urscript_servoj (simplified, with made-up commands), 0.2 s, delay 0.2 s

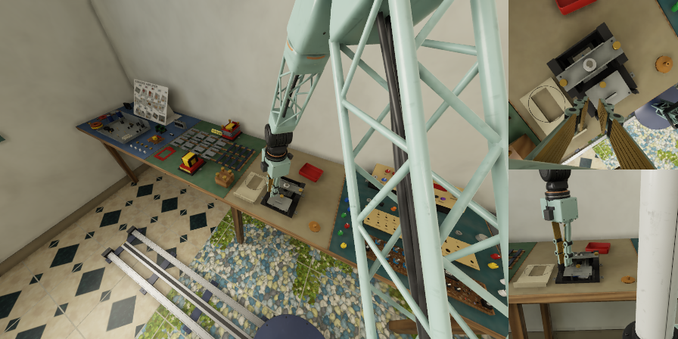R joints -39 41 118 -1 22 83, 555 419 86, 0 -1 -100, -68 -74 1, 25. Torso joints 151. Camera 51 249 782, 61 33 -72, 48 -88 0
servoj([-0.6785, 0.7076, 2.0511, -0.0253, 0.3919, 1.4446])
rq_move(218)
set_torso([0.151])

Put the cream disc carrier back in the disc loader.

servoj([-0.7463, 0.7187, 2.0193, 0.0100, 0.4130, 1.7689])
